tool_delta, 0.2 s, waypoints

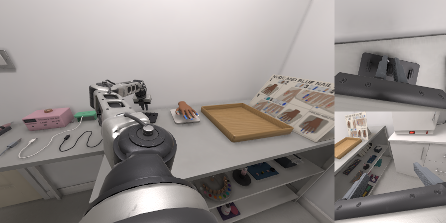R 394 153 -315, 64 42 64, 71 0 -70, 110. L -161 349 735, 4 91 41, 100 0 -8, 16. Base. Head 78 27. Camera 395, 0 45 89, 100 0 0

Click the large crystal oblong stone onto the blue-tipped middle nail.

R500500500 L500496504500499500500 B500500500
